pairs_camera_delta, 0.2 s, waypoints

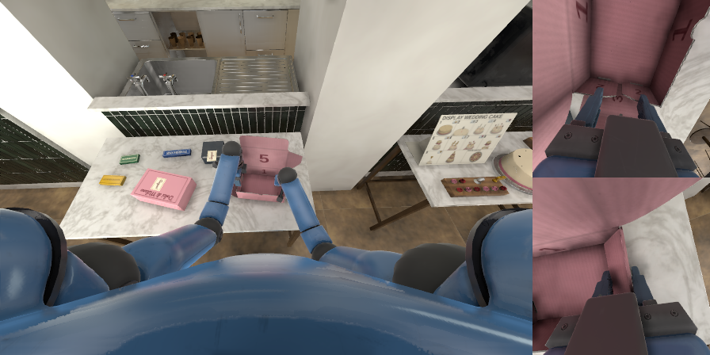R 89 36 925, 3 18 98, 99 11 -5, 37. L -135 2 896, 0 49 87, -11 87 -49, 63. Base. Head 0 60. Camera 866, 0 -50 -87

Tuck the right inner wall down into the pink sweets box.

R: position x=+3 y=+10 z=+17 rotation rx=+3.0 ry=+0.9 rz=-0.5 grip=-7 | L: position x=-1 y=+7 z=+6 rotation rx=-0.2 ry=+0.0 rz=+0.0 grip=+1 | base forward=+0 left=+0 turn_left=+0.0 | head pan=-0.2 tilt=+0.0
